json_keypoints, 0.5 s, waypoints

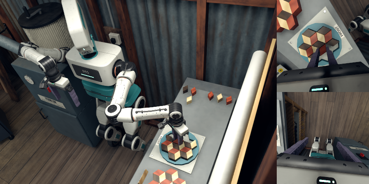R 370 42 1174, 0 0 -100, 0 -100 0, 128. L 238 610 927, 0 0 -100, -50 -87 0, 30. Base. Camera 877 923 2073, -55 -43 -71, -47 87 -16
{"right": {"points": [369.9, 41.9, 1294.4, 370.1, 116.1, 1174.6, 370.0, -31.9, 1174.3]}, "left": {"points": [238.6, 610.5, 1047.4, 225.9, 588.9, 927.5, 250.8, 631.8, 927.3]}, "base": [0.0, 0.0, 0.000]}

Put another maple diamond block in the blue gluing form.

{"left": {"points": [238.8, 610.0, 1046.4, 222.3, 581.9, 926.5, 254.8, 637.8, 926.3]}}
